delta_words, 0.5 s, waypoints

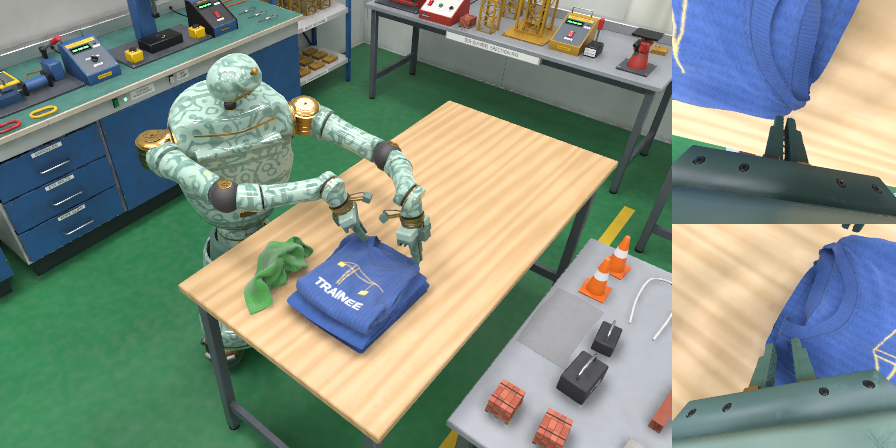R 72 1148 1304, 48 88 2, 5 0 -100, 22. L 225 1140 1190, 17 97 -15, 59 2 80, 4. Base. Camera 2033, -1 65 76, 100 1 0

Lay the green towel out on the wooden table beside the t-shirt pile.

R left 59 up 80 near 9 cw 3 tipleft 6 L left 8 up 74 away 53 tipnear 2 ccw 15 tipleft 2 open 6 B500500500
